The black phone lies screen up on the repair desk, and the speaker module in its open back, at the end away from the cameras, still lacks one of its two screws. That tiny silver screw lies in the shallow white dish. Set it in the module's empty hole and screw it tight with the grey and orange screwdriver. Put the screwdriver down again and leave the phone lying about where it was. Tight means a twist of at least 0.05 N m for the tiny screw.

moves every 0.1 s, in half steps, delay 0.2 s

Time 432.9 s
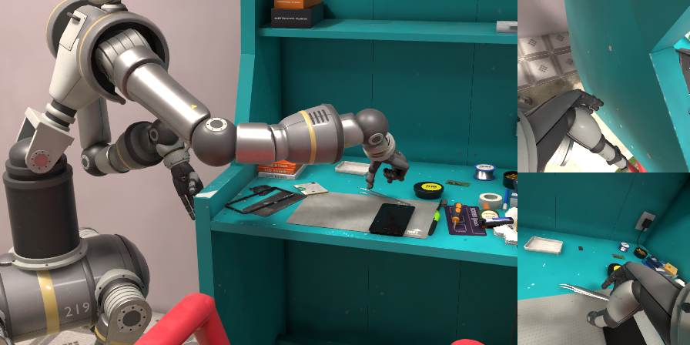C519 R566649654481594529583500556027t513511604i513566605m505537563r492534555l482533550e480610611 L464668675525541412469418453081t513510603i518411604m503411605r489410602l476412586e390663749

R501516524500484500500t500504500i500495500
R500522513500492500500t500504500
R500522504t500504500
R500516500t500509498i501491498m500500499r500500499l500500499
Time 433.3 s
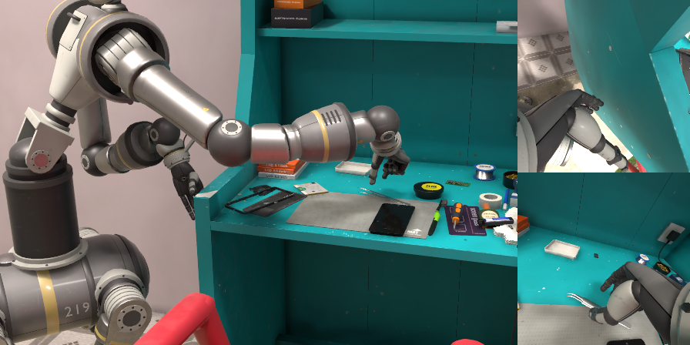C519 R566650662476594524570500571019t513516605i513560605m505537563r492534555l482533550e486614619 L464668675525541412469418453081t513510603i518411604m503411605r489410602l476412586e390663749

R501508497t499500500i500499500r500499500l501500500
Rt499500500i500501500
R500500500t500498501i499504501
hold
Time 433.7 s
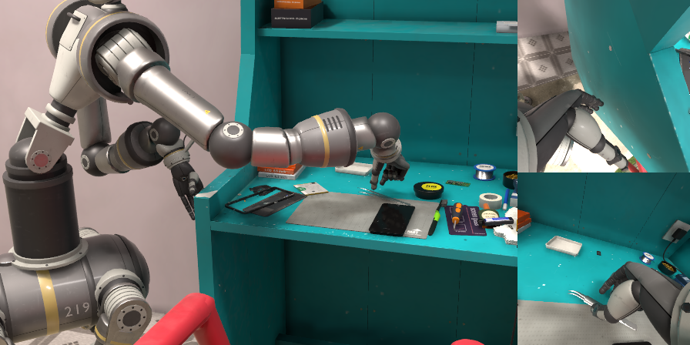C519 R566654662476594524569500572009t513523604i514553605m505537562r492534555l482533550e486615620 L464668675525541412469418453081t513510603i518411604m503411605r489410602l476412586e390663749

hold
R500504500
R500508500
R501514502
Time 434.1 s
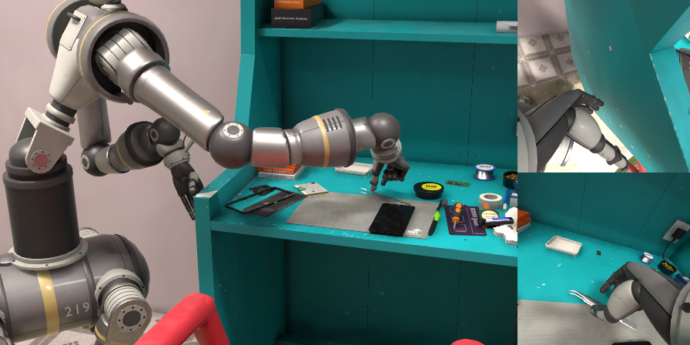C519 R566654662476594524570500572014t513521605i513557606m505537562r492533555l483533550e486615620 L464668675525541412469418453081t513510603i518411604m503411605r489410602l476412586e390663749

R501518502
R501520502
R500518500
R500512500
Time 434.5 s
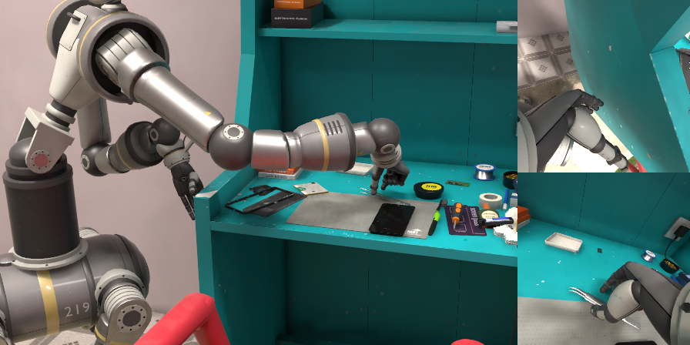C519 R566658662476594524569500572013t513521605i513557606m505537562r492533555l483533550e486617621 L464668675525541412469418453081t513510603i518411604m503411605r489410602l476412586e390663749

R500508500
hold
hold
Rt499503500i500497500
Rt499506500i500494500
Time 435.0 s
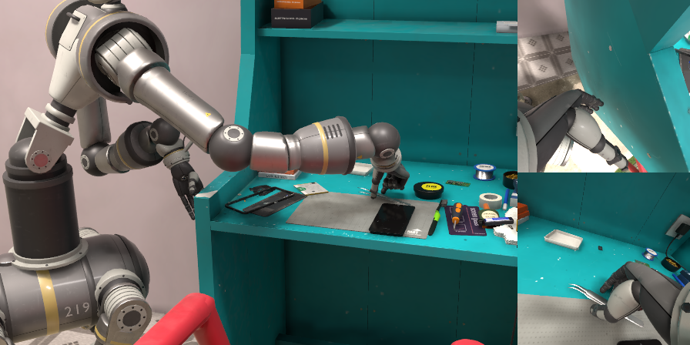C519 R566659662476594524570500572013t513521605i513557606m505537562r492533555l483533550e486617622 L463668675525541412469418453081t513510603i518411604m503411605r489410602l476412586e390663749

hold
Rt499506500i500494500
Rt499507499i501494500
Rt499508499i501494500
Rt499509499i501493500
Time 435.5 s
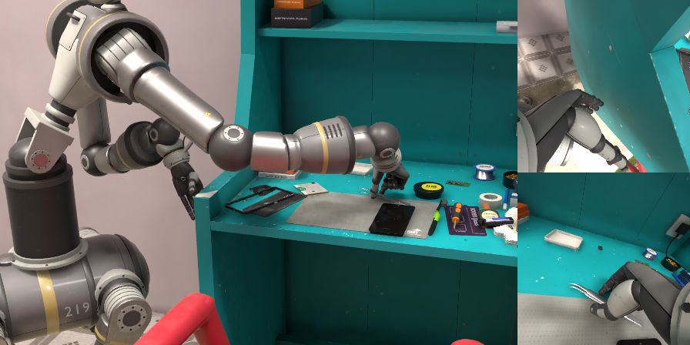C519 R566659662476594524570500572009t514522605i513552606m505536562r492533555l483533550e486617622 L463668675525541412469418453081t513510603i518411604m503411605r489410602l476412586e390663749

Ri501494499
Rt499510499
Rt499505498
Rt500509497i501494498l500500499
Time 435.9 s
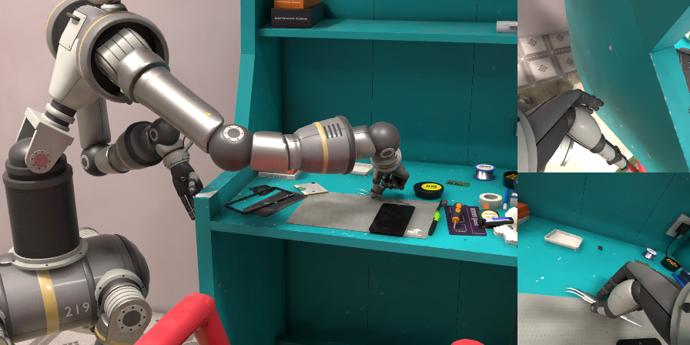C519 R566659662476594524570500572003t514525606i514545606m505536562r492533555l483533550e486617621 L463668675525541412469418453081t513510603i518411604m503411605r489410602l476412586e390663749

Rt500510496i501492497m500500498r500500498l500500498
Rt500510497m500500497
Rr500500497l500500498
Rt500510497i501493497m500500497l500500498
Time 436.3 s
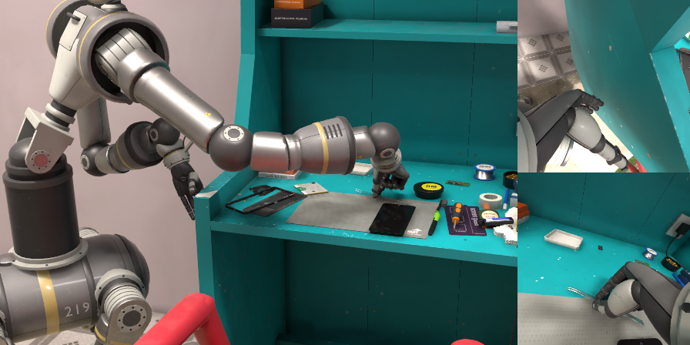C519 R566659662476594524570500572000t514529604i515541604m505537562r492533555l483533549e486617621 L463668675525541412469418453081t513510603i518411604m503411605r489410602l476412586e390663749

Rt500511497i501492497m500500497r500500498l500500498
Rr500500498l500500498
hold
Rm500500497r500500498l500501498
